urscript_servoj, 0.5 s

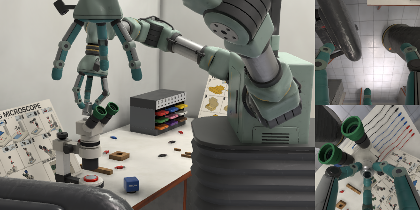R joints 112 36 -97 97 -101 96 -133, 527 -129 320, 12 20 -97, 96 -27 6, 24, tips 0 -21 146, 18 10 146, -16 9 147. L joints 151 50 -126 76 -120 149 -131, 427 421 505, -1 0 -100, 0 -100 0, 142, tips 0 82 147, 71 -41 147, -71 -41 147. Torso joints 335. Base. Camera 317 1349 638, 0 -98 -21, -100 0 2
servoj([1.9534, 0.6199, -1.6876, 1.6879, -1.7706, 1.6810, -2.3227]) # right
rq_move(211) # right
set_thumb([0.000, -0.021, 0.146]) # right
set_index([0.018, 0.010, 0.146]) # right
set_middle([-0.016, 0.009, 0.147]) # right
servoj([2.6336, 0.8720, -2.1980, 1.3213, -2.0875, 2.6014, -2.2868]) # left
rq_move(0) # left
set_thumb([0.000, 0.082, 0.147]) # left
set_index([0.071, -0.041, 0.147]) # left
set_middle([-0.071, -0.041, 0.147]) # left
set_torso([0.335])
set_base([0.000, 0.000, 0.0000])

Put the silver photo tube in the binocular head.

servoj([1.9316, 0.6153, -1.6909, 1.6885, -1.7812, 1.6605, -2.3109]) # right
rq_move(238) # right
set_thumb([0.000, -0.012, 0.143]) # right
set_index([0.006, 0.003, 0.140]) # right
set_middle([-0.004, 0.002, 0.141]) # right
servoj([2.6328, 0.8714, -2.1979, 1.3204, -2.0875, 2.6010, -2.2870]) # left
set_base([0.000, 0.000, 0.0002])
